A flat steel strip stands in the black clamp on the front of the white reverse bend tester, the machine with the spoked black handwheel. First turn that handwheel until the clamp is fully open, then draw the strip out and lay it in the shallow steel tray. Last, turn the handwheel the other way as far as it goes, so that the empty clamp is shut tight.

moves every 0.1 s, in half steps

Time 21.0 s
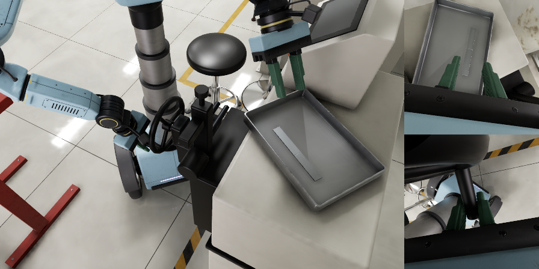C554 R455708394531594514455527415018e377609382 L545618364528578445411500454038e581564447

R537544573
R541520580
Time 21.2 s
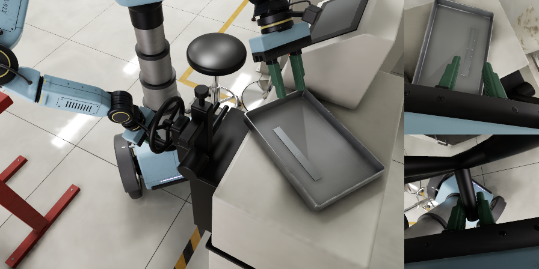C554 R459711402531594514455527415019e381614384 L545618363528578445411500454038e581564447

R544496587
R543468586
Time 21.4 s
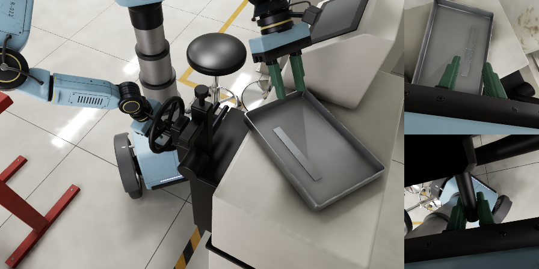C554 R464710411530594513455526415017e384619386 L545618363528578445411500454038e581564447

R539446577
R530428559
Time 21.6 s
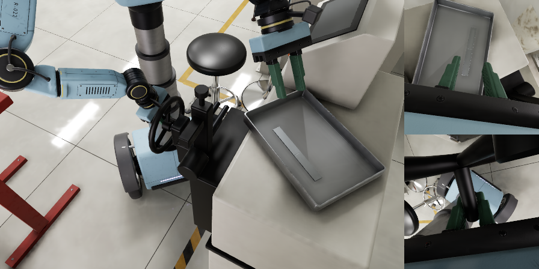C554 R467703418530594514455527415019e386620387 L545618363528578445411500454038e581564447

R521414543
R511406523
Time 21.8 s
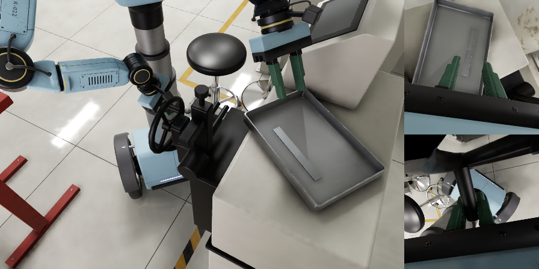C554 R469693422530594513455526415019e388619385 L545618363528578445411499454038e581564447

R503404505
R491406482
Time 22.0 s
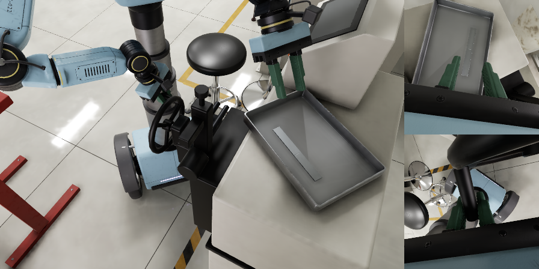C554 R469683421530594513455526415018e387614383 L545618363528578445411500454038e581564447

R482412467
R473426449
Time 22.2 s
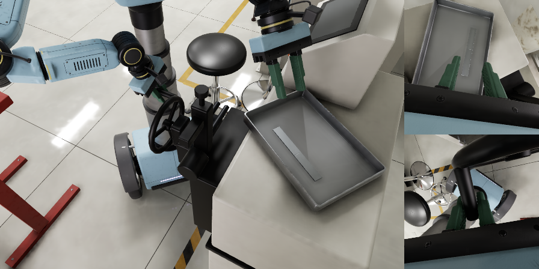C554 R466674416530594514455527415019e384608380 L545618363528578445411499454038e581564447

R466440434
R460462422
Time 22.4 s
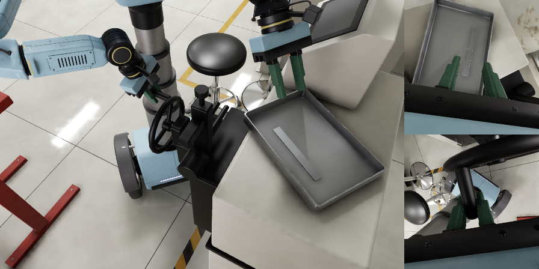C554 R462668409530594513455526415018e378601378 L545618363528578445411499454038e581564447

R457486416
R456512413
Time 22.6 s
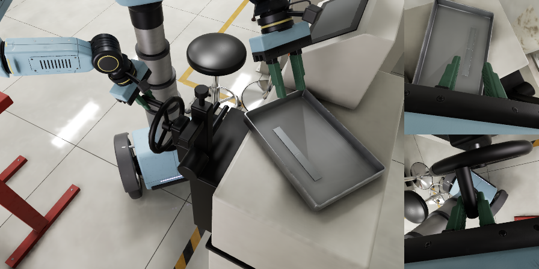C554 R458668400530594514455527415019e371596378 L545618364528578445411499454038e581564447

R457534414
R464548431
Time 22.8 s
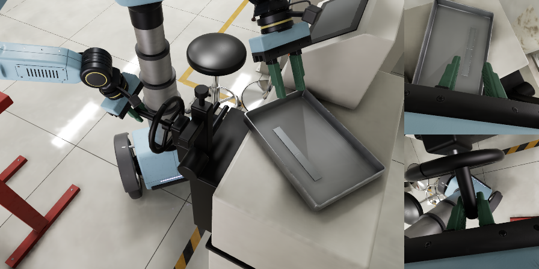C554 R453672392530594513455526415019e367595380 L545618363528578445411499454038e581564447

R474554450
R485552469
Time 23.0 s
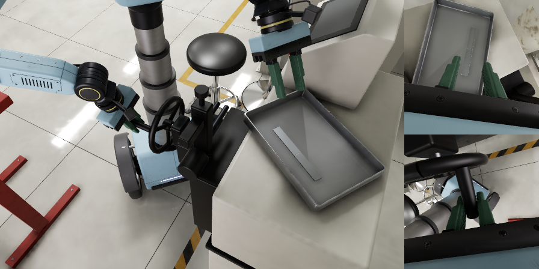C554 R451677387531594514455527415018e365596381 L545618363528578445411499454038e581564447

R491546482
R495534489
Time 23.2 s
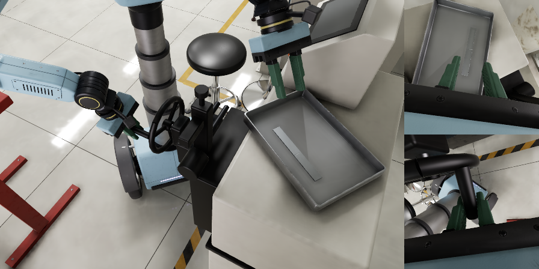C554 R450682385530594513455526415017e365598382 L545618363528578445411500454038e581564447

R497528493
R497526495
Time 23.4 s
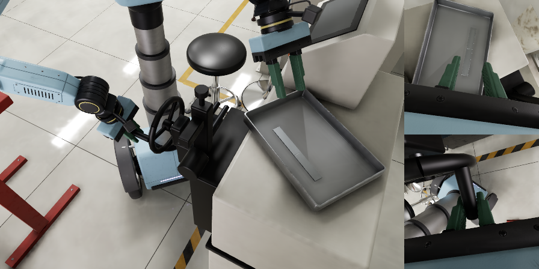C554 R450684385531594514455527415018e365599382 L545618363528578445411500454038e581564447

R497524495
R497526495
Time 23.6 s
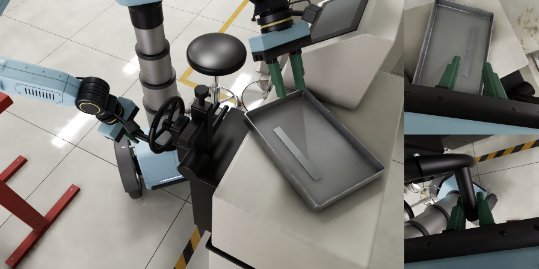C554 R450685385530594512455526414018e366600382 L545618364528578445411499454038e581564447

R495528494
R495524494
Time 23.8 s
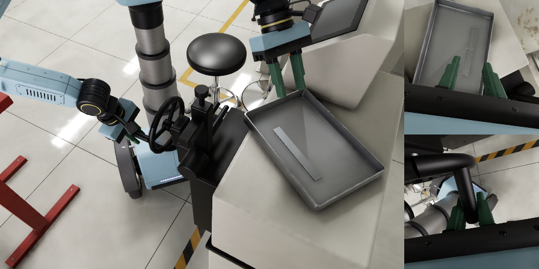C554 R450686385531594513455527415018e366600382 L545618364528578445411499454038e581564447

hold
hold
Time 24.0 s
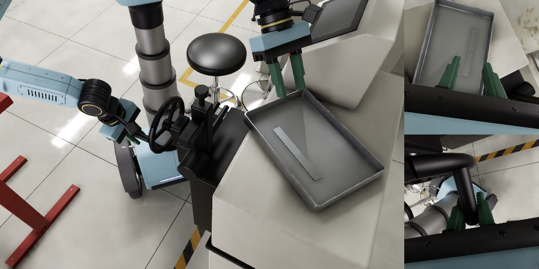C554 R450687385531594513455526415018e366601382 L545618364528578445411499454038e581564447

hold
R496510495500500500537
